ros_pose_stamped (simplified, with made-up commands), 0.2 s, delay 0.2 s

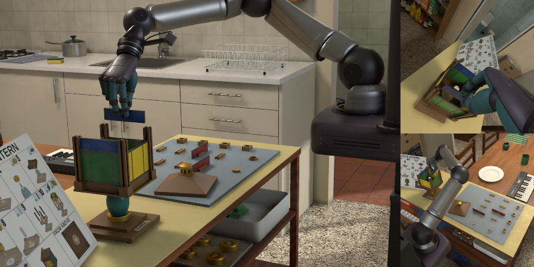R 544 361 1142, 0 5 -100, -10 99 5, 0, tips 15 39 124, 23 53 125, 6 54 125, -10 43 56, -22 42 51. Base. Camera -282 1546 1460, 45 -86 -26, -89 -46 -3
pose: {position: {x: 0.5441, y: 0.3606, z: 1.1419}, orientation: {x: -0.049, y: 0.998, z: 0.026, w: 0.002}}
gripper: {position: 0.0000}
thumb: {thumb_x: 0.0149, thumb_y: 0.0394, thumb_z: 0.1242}
index: {index_x: 0.0231, index_y: 0.0532, index_z: 0.1254}
middle: {middle_x: 0.0060, middle_y: 0.0535, middle_z: 0.1251}
ring: {ring_x: -0.0098, ring_y: 0.0430, ring_z: 0.0560}
little: {little_x: -0.0217, little_y: 0.0416, little_z: 0.0508}
base: {forward: 0.0000, left: 0.0000, turn_left: 0.000}

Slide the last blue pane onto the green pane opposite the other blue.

pose: {position: {x: 0.5449, y: 0.3593, z: 1.1324}, orientation: {x: -0.039, y: 0.999, z: 0.035, w: -0.002}}
thumb: {thumb_x: 0.0171, thumb_y: 0.0545, thumb_z: 0.1189}
index: {index_x: 0.0220, index_y: 0.0447, index_z: 0.1224}
middle: {middle_x: 0.0055, middle_y: 0.0458, middle_z: 0.1212}
ring: {ring_x: -0.0100, ring_y: 0.0428, ring_z: 0.0558}
little: {little_x: -0.0210, little_y: 0.0408, little_z: 0.0514}
